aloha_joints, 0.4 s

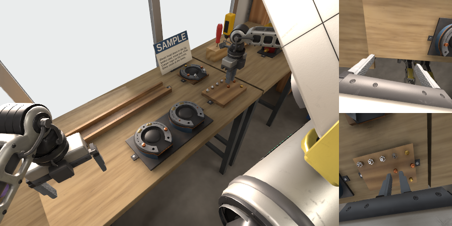R joints 88 56 -93 80 -91 85 -162, 503 -356 66, 0 0 -100, 11 -99 0, 20. L joints 98 78 -86 117 -82 101 -142, 361 344 167, 0 0 -100, -3 -100 0, 110. Torso joints 404. Base. Camera 62 246 582, 60 -35 -72, -56 -83 -6
[1.718, 1.357, -1.496, 2.037, -1.440, 1.756, -2.480, 1.00, 1.529, 0.972, -1.617, 1.399, -1.580, 1.486, -2.829, 0.18, 0.404, 0.000, 0.000, 0.000]

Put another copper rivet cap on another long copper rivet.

[1.718, 1.357, -1.496, 2.037, -1.440, 1.756, -2.480, 1.00, 1.468, 0.961, -1.630, 1.381, -1.602, 1.417, -2.832, 0.18, 0.404, 0.000, 0.000, 0.000]
